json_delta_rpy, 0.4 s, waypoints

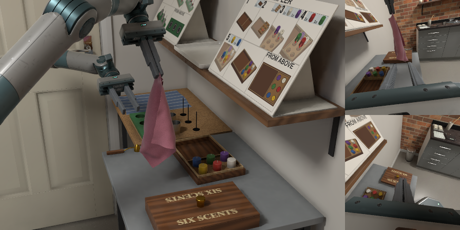R 621 -11 394, 12 -70 -71, -98 -18 0, 2. L 570 181 216, 17 -92 -34, -98 -18 0, 40. Base. Camera 324 -1124 751, 27 88 -39, 95 -30 -1

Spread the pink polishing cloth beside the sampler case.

{"right": {"position": {"x": -1.0, "y": 4.6, "z": -0.2}, "rotation": {"roll": -0.1, "pitch": 0.1, "yaw": 9.4}, "grip": 0.03}}
